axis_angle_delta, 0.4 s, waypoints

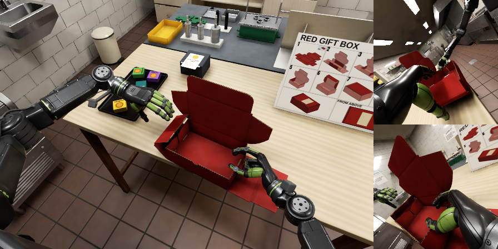R 517 -118 921, -4 96 -28, 99 7 10, 37, tips 23 25 124, 24 77 126, 9 77 126, -10 40 65, -21 39 58. L 537 174 986, 4 -51 -86, 3 86 -51, 96, tips 15 12 123, 21 -106 124, 4 -106 125, -13 -106 122, -28 -102 104. Base. Camera 143 -159 1549, 56 31 -77, 42 -91 -5

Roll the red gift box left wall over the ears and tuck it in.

right position: -0.3 0.1 -1.1; rotation: 0.20 0.97 0.12 0.8; gripper: 4.4; thumb: -0.8 -0.7 0.1; index: 0.0 -0.1 0.0; middle: -0.2 0.0 0.0; ring: 0.0 0.0 0.0; little: 0.1 0.0 -0.1
left position: 0.8 -3.6 -4.0; thumb: 0.0 0.0 -0.1; index: 0.0 0.0 0.0; middle: 0.0 0.1 0.1; ring: 0.0 -0.1 0.0; little: 0.0 -0.3 -0.1
base: 0.0 0.0 0.0
